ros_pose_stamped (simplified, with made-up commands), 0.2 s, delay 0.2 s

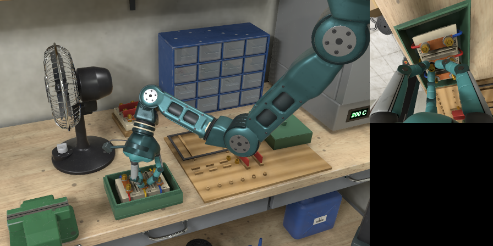R 492 154 76, 0 0 -100, 18 -98 0, 15, tips 0 -12 154, 15 9 152, -15 9 152. Base. Camera -111 836 833, 48 -70 -53, -82 -57 2
pose: {position: {x: 0.4919, y: 0.1537, z: 0.0763}, orientation: {x: 0.996, y: 0.092, z: -0.002, w: 0.001}}
gripper: {position: 0.0149}
thumb: {thumb_x: 0.0000, thumb_y: -0.0124, thumb_z: 0.1536}
index: {index_x: 0.0152, index_y: 0.0088, index_z: 0.1520}
middle: {middle_x: -0.0149, middle_y: 0.0086, middle_z: 0.1525}
base: {forward: 0.0000, left: 0.0000, turn_left: 0.000}

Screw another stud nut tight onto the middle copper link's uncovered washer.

pose: {position: {x: 0.4916, y: 0.1532, z: 0.0761}, orientation: {x: 0.928, y: -0.373, z: 0.001, w: 0.001}}
gripper: {position: 0.0000}
thumb: {thumb_x: 0.0000, thumb_y: -0.0123, thumb_z: 0.1515}
index: {index_x: 0.0127, index_y: 0.0067, index_z: 0.1507}
middle: {middle_x: -0.0115, middle_y: 0.0068, middle_z: 0.1509}
base: {forward: 0.0002, left: 0.0000, turn_left: 0.000}
